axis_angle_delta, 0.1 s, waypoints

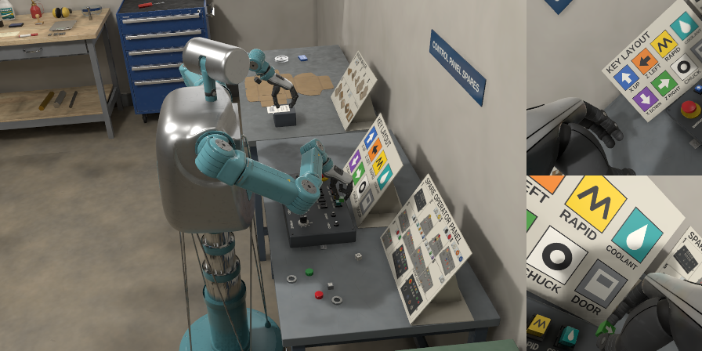R 470 22 115, -1 0 -100, 95 -32 -1, 5, tips 15 33 124, 15 61 125, 7 45 63. L 309 424 318, 0 0 -100, -100 -1 0, 38, tips 15 -20 124, 24 -73 126, 6 -74 125. Base. Camera 124 -1700 1304, 3 85 -53, 100 -7 -6

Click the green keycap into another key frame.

right position: -4.3 8.5 -1.6; rotation: -0.02 -0.02 1.00 11.6; gripper: 0.0; thumb: 0.1 0.7 -0.2; index: 0.1 -0.7 -0.2; middle: 0.0 0.0 0.0
left position: 0.0 0.0 0.1; rotation: 0.13 -0.87 0.48 0.4; gripper: 3.9; thumb: 0.0 0.0 0.0; index: 0.0 0.0 0.0; middle: 0.0 -0.1 0.0
base: 0.0 0.0 0.0
